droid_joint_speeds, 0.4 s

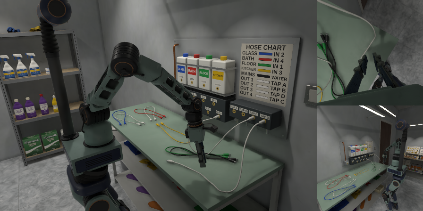R joints 81 44 55 115 -61 42 59, 407 -303 124, 12 -12 -99, -74 -67 0, 23. Torso joints 400. Base. Camera -195 -960 700, 48 82 -32, 85 -52 -6

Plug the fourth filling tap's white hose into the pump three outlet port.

[0.17, -0.01, 0.20, 0.20, -0.15, -0.10, -0.48, 0.84, 0.000, 0.000, 0.000, 0.000]
